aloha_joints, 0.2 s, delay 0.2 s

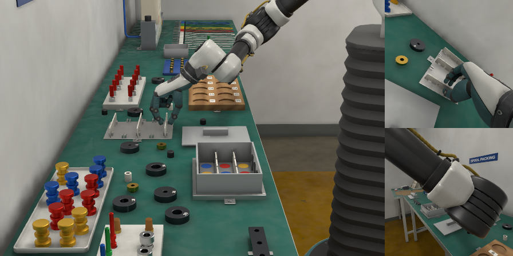R joints -11 50 92 7 -68 81, 363 -606 33, 3 -9 -100, 39 -92 9, 12, tips 15 34 124, 23 60 125, 6 60 125, -10 40 66, -21 39 60. Torso joints 379. Base. Camera 1681 34 551, -86 -37 -35, -39 92 0
[-0.193, 0.870, 1.602, 0.114, -1.183, 1.420, 0.12, 0.015, 0.034, 0.124, 0.023, 0.060, 0.125, 0.006, 0.060, 0.125, -0.010, 0.040, 0.066, -0.021, 0.039, 0.060, 0.379, 0.000, 0.000, 0.000]

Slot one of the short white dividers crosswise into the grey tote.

[-0.194, 0.871, 1.603, 0.114, -1.183, 1.420, 0.00, 0.015, 0.040, 0.124, 0.023, 0.053, 0.125, 0.006, 0.051, 0.125, -0.010, 0.040, 0.066, -0.022, 0.039, 0.059, 0.379, 0.000, 0.000, 0.000]
